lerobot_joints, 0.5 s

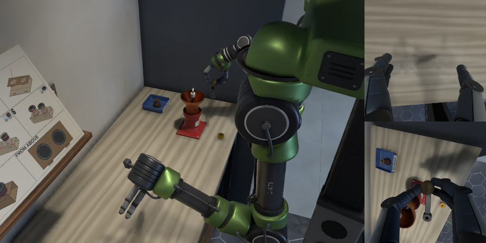R joints 36 7 118 43 -89 121, 518 -426 200, 31 -7 -95, -81 -54 -22, 16, tips 0 -14 144, 12 19 146, -12 19 146. L joints 19 -14 133 46 -103 85, 420 242 150, 38 3 -93, 9 -100 1, 126, tips 0 75 145, 12 -74 147, -12 -74 147. Torso joints 705. Base. Camera -71 783 976, 42 -68 -60, -85 -53 1
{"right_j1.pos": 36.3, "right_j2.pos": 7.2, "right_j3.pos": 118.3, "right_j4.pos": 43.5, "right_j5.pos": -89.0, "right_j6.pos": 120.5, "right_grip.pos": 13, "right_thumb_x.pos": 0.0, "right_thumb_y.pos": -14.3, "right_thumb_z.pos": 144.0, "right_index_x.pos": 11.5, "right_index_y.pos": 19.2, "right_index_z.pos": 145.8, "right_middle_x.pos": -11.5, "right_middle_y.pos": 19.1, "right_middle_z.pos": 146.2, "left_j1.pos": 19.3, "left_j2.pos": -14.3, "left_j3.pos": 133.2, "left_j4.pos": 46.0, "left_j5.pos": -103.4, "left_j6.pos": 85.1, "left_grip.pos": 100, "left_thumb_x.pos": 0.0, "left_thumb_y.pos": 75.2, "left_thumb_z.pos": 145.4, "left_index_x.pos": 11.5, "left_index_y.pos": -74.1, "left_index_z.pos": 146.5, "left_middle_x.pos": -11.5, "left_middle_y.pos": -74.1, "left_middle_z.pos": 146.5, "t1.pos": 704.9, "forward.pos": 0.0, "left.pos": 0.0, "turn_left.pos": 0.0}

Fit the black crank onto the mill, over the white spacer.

{"right_j1.pos": 27.2, "right_j2.pos": 17.6, "right_j3.pos": 119.3, "right_j4.pos": 37.7, "right_j5.pos": -92.7, "right_j6.pos": 132.7, "right_grip.pos": 1, "right_thumb_x.pos": 0.0, "right_thumb_y.pos": 18.6, "right_thumb_z.pos": 124.1, "right_index_x.pos": 11.5, "right_index_y.pos": -10.4, "right_index_z.pos": 132.0, "right_middle_x.pos": -11.5, "right_middle_y.pos": -12.5, "right_middle_z.pos": 131.3, "left_j1.pos": 19.4, "left_j2.pos": -14.4, "left_j3.pos": 133.2, "left_j4.pos": 46.1, "left_j5.pos": -103.5, "left_j6.pos": 85.1, "left_grip.pos": 100, "left_thumb_x.pos": 0.0, "left_thumb_y.pos": 75.2, "left_thumb_z.pos": 145.4, "left_index_x.pos": 11.5, "left_index_y.pos": -74.1, "left_index_z.pos": 146.5, "left_middle_x.pos": -11.5, "left_middle_y.pos": -74.1, "left_middle_z.pos": 146.5, "t1.pos": 704.9, "forward.pos": 0.1, "left.pos": -0.1, "turn_left.pos": 0.0}
